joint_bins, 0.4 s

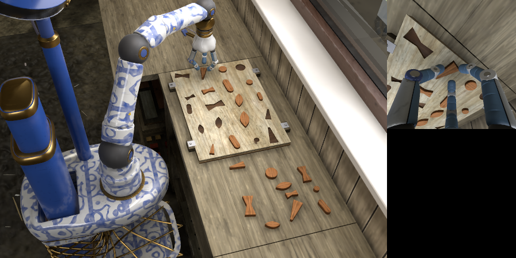R joints -58 28 -27 73 13 82 22, 445 327 852, -1 0 -100, 99 17 0, 34, tips 0 -25 147, 22 12 147, -21 13 147. Torso joints 274. Base. Camera 90 -921 1943, 16 64 -75, 97 -25 0

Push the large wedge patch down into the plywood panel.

128 124 128 134 126 126 127 25 128 132 128 125 126 128 131 126 128 128 128 128 128
